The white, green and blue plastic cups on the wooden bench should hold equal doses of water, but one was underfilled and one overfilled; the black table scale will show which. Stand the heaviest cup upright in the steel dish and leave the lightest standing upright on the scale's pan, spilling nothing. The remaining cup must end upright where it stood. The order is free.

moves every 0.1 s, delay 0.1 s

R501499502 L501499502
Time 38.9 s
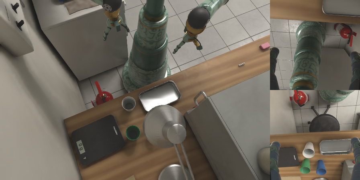C571 R483658360500600500592500539083t500451596i500549597e431590386 L552669352500600500408500461083t500550596i500451597e587635404

R502501499500505500500
R504503495499512500500 L502499503
R505504492498517500500 L503499506
R506505490497520500500 L504499509
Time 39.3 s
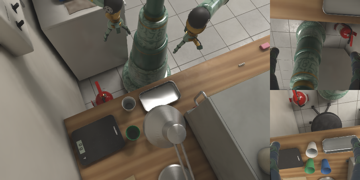C571 R483659358500600499596500528083t500450596i500549597e431592385 L552669352500600500408500461083t500550596i500451597e587635404

R508506489497522499500 L505500511
R508506488496524499500 L506500513
R508507487495526499500 L507499514
R508508485494528498500 L509499516
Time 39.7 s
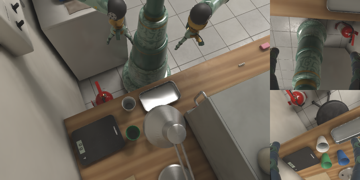C571 R487662352500600494600499493083t500450596i500549597e433598383 L554669357500600500408500461083t500550596i500451597e590637407

R509508484494529497500 L510499518
R510508485494530496500 L510499519
R510509484493532495500 L511500520
R510509483492533494500 L512500521
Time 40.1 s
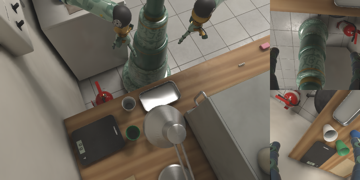C571 R490666344500599485586492450083t500450596i500549597e436607381 L558669364500600500408500461083t500550596i500451597e595639413

R510509482492533493500 L512499522
R510510482492533492500 L512499522
R511510482492534491500 L513500521
R511510482492534490500 L514500522e516498518
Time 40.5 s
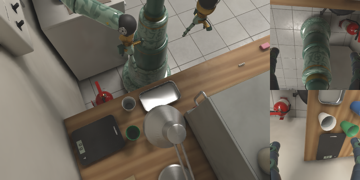C571 R495671336500596473549476416083t500450596i500549597e441616380 L564669373500600500408500461083t500550596i500451597e601641420

R510510481491534488500 L514499522
R511510482491533487500 L514500521
R511510482492533486500 L514500520
R511510481492532485500 L515499520
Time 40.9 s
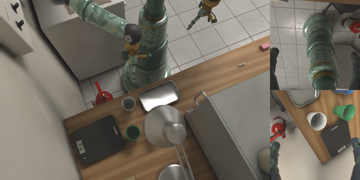C571 R499676326501592461496461408083t500450596i500549597e447625380 L570669382500600500408500461083t500550596i500451597e608640429

R510510482492531485500 L515499518
R510510483492530484500 L514500517
R510509483492529484500 L513500515
R509508483493528484500e522516502 L514499513
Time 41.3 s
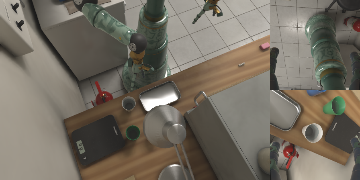C571 R504680317501586450446458427083t500450596i500549597e456635382 L576669389500600500408500461083t500550596i500451597e613638438

R509509483494526483500e522514501 L513499512
R509508484494524483500e523513502 L512500510
R508508485494523484500e523512502 L512500507
R507507486495521484500 L511499506
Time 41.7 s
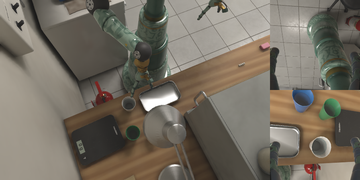C571 R508684309500581441413471459083t500450596i500549597e466642383 L582669393500600500408500461083t500550596i500451597e618635444

R507506487496519485500 L509499505
R506506489496518486500 L507500504
R506506490497516487500 L505500504
R505505491499514488500 L503499503
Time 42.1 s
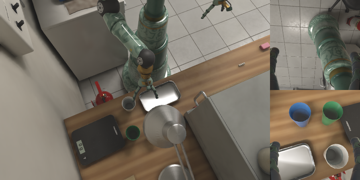C571 R511688303500577437401490488083t500450596i500549597e475646383 L586669395500600500408500461083t500550596i500451597e620633447

R503503494499509492500
R501500498499504497500
hold
L499500502
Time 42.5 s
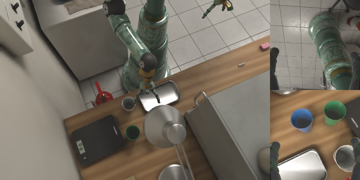C571 R512689301500576436400500500083t500450596i500549597e480647383 L587669395500600500408500461083t500550596i500451597e621632448

hold
hold
hold
R499498501 L499499501
hold
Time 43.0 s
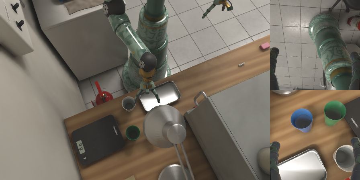C571 R512689301500576436400500499083t500450596i500549597e480647383 L587670395500600500408500461083t500550596i500451597e621632448

hold
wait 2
L499501502
Re498502498 L499503502e499504500
Re498505498 L500505501e499508500
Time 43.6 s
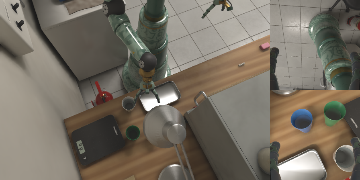C571 R512689301500576436400500499083t500450596i500549597e480647383 L587670395500600500408500461083t500550596i500451597e621632448

R499498501e498507499 L500506501e498511500
Re498508499 L499508501e497512500
Re498509498 L499510501e497514500
Re498511498 L500511501e498515500
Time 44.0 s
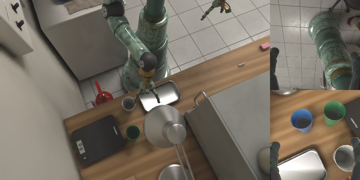C571 R512688301500576435400500499083t500450596i500549597e479650383 L587674395500600500408500461083t500550596i500451597e620636449

Re498512498 L500512501e498516500
Re498513497 L499514501e497518500
Re497514497 L499516501e497520500
Re497515496 L499517501e498521500
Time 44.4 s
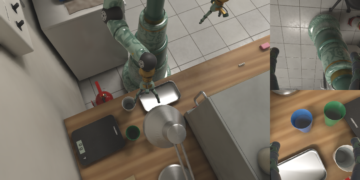C571 R512688301500576436400500499083t500450596i500549597e478655382 L587680395500600500408500461083t500550596i500451597e619644449

Re498516496 L499517501e498521500
Re499516496 L500518501e498522500
Re499516495 L500520501e497523500
Re499516494 L499521501e497523500
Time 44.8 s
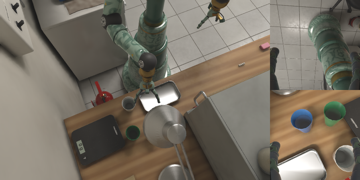C571 R512688301500576436400500499083t500450596i500549597e476662381 L587688395500600500408500461083t500550596i500451597e618653450

Re499516494 L499521501e497523500
R499498501e500516494 L500521501e497523501
Re500516494 L500522501e497523501
Re500516493 L500522501e497523501
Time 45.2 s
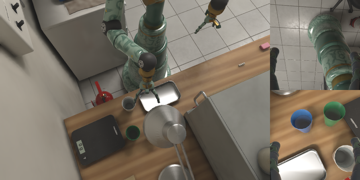C571 R512688301500576435400500499083t500450596i500549597e475670379 L587698395500600500408500461083t500550596i500451597e616663450

Re501515492 L499521501e497523500
Re501515492 L499518501e498522500
Re501515492 L500518501e498522500
Re502515492 L500520501e498523500
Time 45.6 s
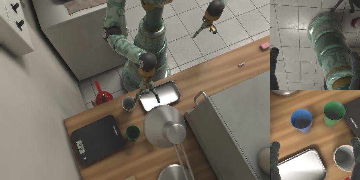C571 R512688301500576435400500499083t500450596i500549597e475677376 L587707395500600500408500461083t500550596i500451597e615673451

Re502515492 L499520501e498523500
Re502514491 L499519501e498523500
Re502514491 L500518501e497523500
Re503514491 L500518501e497523500
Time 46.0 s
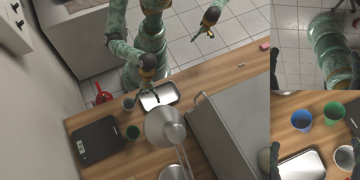C571 R512688301500576435400500499083t500450596i500549597e475683372 L587716395500600500408500461083t500550596i500451597e614684451

R500500501e503513491 L500517501e498522499
Re503513491 L499516501e498522499
Re503512490 L499515501e498522498
Re503510491 L500514501e498519499
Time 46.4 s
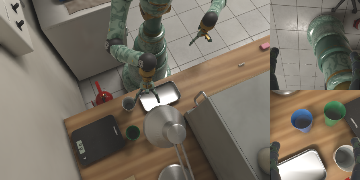C571 R512689301500576436400500499083t500450596i500549597e476689369 L586724395500600500408500461083t500550596i500451597e613694451

Re503508493 L500512501e497516500
Re503507495 L499510501e497514500
Re502506496 L499509501e497512500
Re502504496 L500507501e497510500
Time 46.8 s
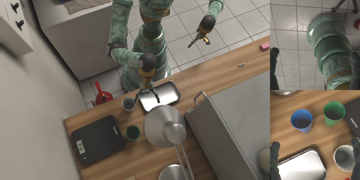C571 R512688301500576436400500499083t500450596i500549597e477694366 L586729395500600500408500461083t500550596i500451597e612701451

R499500501 L500505501e497509500
L500504501e496507500
Le496505500
hold
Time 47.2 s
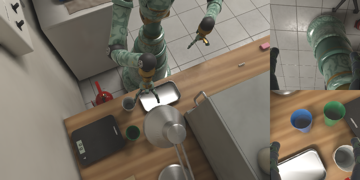C571 R512688301500576436400500499083t500450596i500549597e478695364 L587732395500600500408500461083t500550596i500451597e611705451

hold
R503504497
R506509491
R510516481
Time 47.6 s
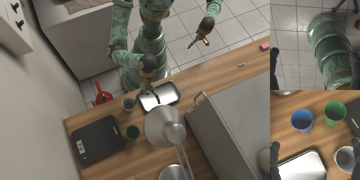C571 R513690299500576435400500499083t500450596i500549597e478695364 L587732395500600500408500461083t500550596i500451597e610705451

R515522473
R517525470
R516524472
R512518479
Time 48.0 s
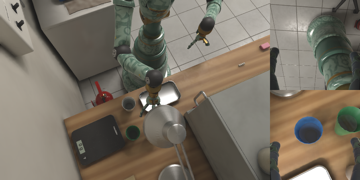C571 R519700287500577436400500500083t500450596i500549597e485694362 L587732395500600500408500461083t500550596i500451597e610705451

R507510488
R503504495
hold
hold
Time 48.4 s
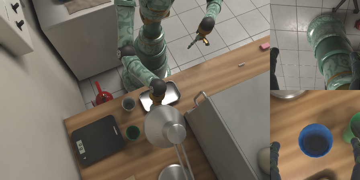C571 R522704282500576436400500499083t500450596i500549597e490692360 L587732395500600500408500461083t500550596i500451597e610705452

hold
R500504500t500501500i500499500
R500510499t500503500i500497500
R500518498t500505502i500493503
R499524496500501499500t500502500i500496500
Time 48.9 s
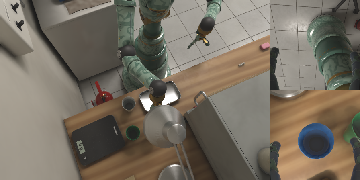C571 R522706281500576436400500499083t500452597i500548597e490693361 L587732395500600500408500461083t500550596i500451597e610705452

R499525496t500502501i500498501
R500523496500500500500t500503501i500495501
R500517498t500503499i500499499
R499511499
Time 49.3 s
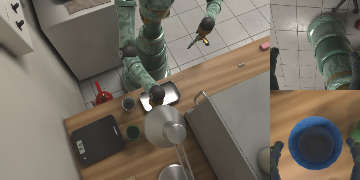C571 R522717279500577436400501500078t500455598i500543598e492695362 L587732395500600500408500461083t500550596i500451597e610705452

R499505500t500502498i500500498
Rt500502499i500498499
Rt500504501i500494501
Rt500503500i500497500
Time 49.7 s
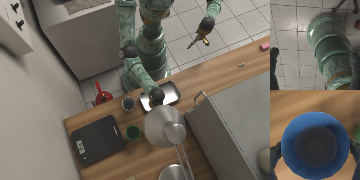C571 R522720278500577436400500500072t500459596i500541597e493695362 L587732395500600500408500461083t500550596i500451597e610705452

Rt500511500i500489500
hold
Rt500508500i500491499
Rt500502500i500501499
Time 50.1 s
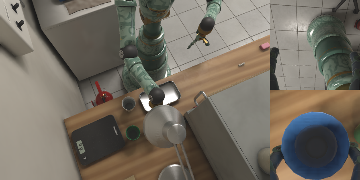C571 R522720278500577436400500500054t500467596i500533597e493695362 L587732395500600500408500461083t500550596i500451597e610705452

Rt500498501i500494500
hold
Rt500502500i500490500
Rt500505500i500493500
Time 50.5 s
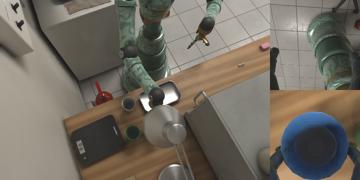C571 R522720278500577436400500500054t500466597i500531597e493695362 L587732395500600500408500461083t500550596i500451597e610705452

hold
Rt500505500
R500498501
R499491501e498496496
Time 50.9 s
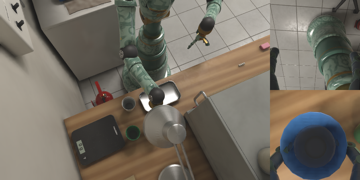C571 R522720278500577436400500500052t500467597i500530597e493695362 L587732395500600500408500461083t500550596i500451597e610705452

R498482502e496494495
R494470506e492495496
R489459510500501500500
R480456512
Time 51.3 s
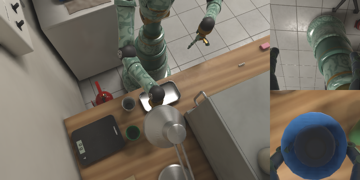C571 R521713279500577436400500500052t500467597i500530597e490693361 L587732395500600500408500461083t500550596i500451597e610705452

R471459512500502500500
R461468508500503500500
R454478501500503500500
R450488493500503500500
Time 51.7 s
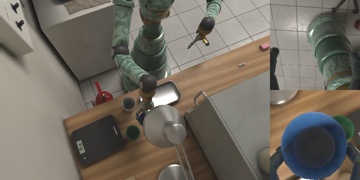C571 R509696284498577436400500503052t500468597i500530597e481691360 L587732395500600500408500461083t500550596i500451597e610705452

R449496486500502500500e477489499
R451503483500502500500e480488498
R452507482500502500500
R452512483500502500500
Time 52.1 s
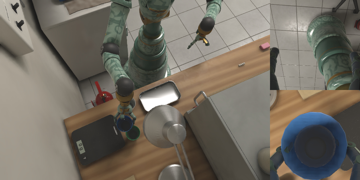C571 R487694278496577436400500507052t500468597i500530597e471687361 L587732395500600500408500461083t500550596i500451597e610706451

R454517484500503500500
R459523488
R465526492499502501500
R477523497
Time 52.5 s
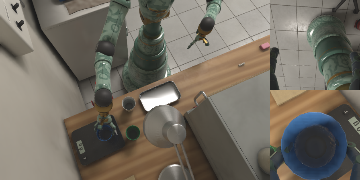C571 R466702271494577437401500510052t500468597i500530597e467684360 L586732395500600500408500461083t500550596i500451597e610706451

R490517501500501500500
R497508502
hold
hold
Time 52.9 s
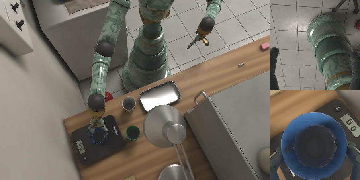C571 R459710270493577437401500512052t500468597i500530597e467684360 L586732395500600500408500461083t500550596i500451597e610706451

hold
R501499502
hold
hold
